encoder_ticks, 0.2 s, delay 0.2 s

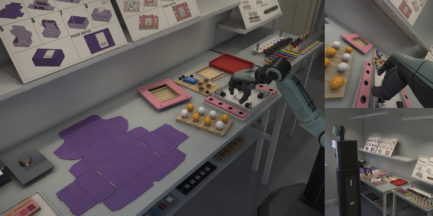R joints 64 4 137 -30 -99 23, 188 -445 889, -7 -20 -98, -24 -95 21, 25, tips 20 26 148, 20 87 150, 8 52 89, -13 48 79. Torso joints 534. Base. Camera 1216 152 1623, -57 -59 -57, -71 71 -2
2780,2093,3612,1706,922,2312,25,20,26,148,20,87,150,8,52,89,-13,48,79,534,0,0,2048

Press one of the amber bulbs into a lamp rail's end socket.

2587,2129,3534,1530,895,2469,24,20,26,148,20,86,150,8,52,89,-13,48,79,534,0,0,2048
